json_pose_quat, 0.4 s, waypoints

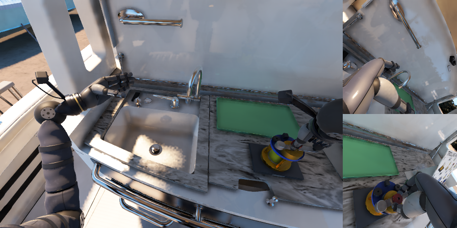R 433 -336 149, 1 0 -100, 68 -73 0, 10, tips 16 30 125, 15 64 125, 6 45 62, -10 43 56, -22 42 51. L 519 204 256, 14 -99 7, -99 -13 7, 96, tips 15 12 123, 21 -106 124, 4 -106 125, -13 -107 122, -28 -104 102. Base. Camera 130 10 543, 69 8 -72, 12 -99 0
{"right": {"position": [0.433, -0.336, 0.149], "rotation": [0.000, 0.931, 0.366, 0.006], "gripper": 0.010, "thumb": [0.016, 0.030, 0.125], "index": [0.015, 0.064, 0.125], "middle": [0.006, 0.045, 0.062], "ring": [-0.010, 0.043, 0.056], "little": [-0.022, 0.042, 0.051]}, "left": {"position": [0.519, 0.204, 0.256], "rotation": [0.500, 0.531, -0.427, 0.534], "gripper": 0.096, "thumb": [0.015, 0.012, 0.123], "index": [0.021, -0.106, 0.124], "middle": [0.004, -0.106, 0.125], "ring": [-0.013, -0.107, 0.122], "little": [-0.028, -0.104, 0.102]}, "base": [0.000, 0.000, 0.000]}

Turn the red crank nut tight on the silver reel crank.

{"right": {"position": [0.432, -0.337, 0.149], "rotation": [0.001, 1.000, -0.017, 0.000], "gripper": 0.000, "thumb": [0.017, 0.045, 0.120], "index": [0.017, 0.050, 0.121], "ring": [-0.011, 0.042, 0.056], "little": [-0.021, 0.041, 0.052]}, "left": {"position": [0.520, 0.204, 0.256]}}
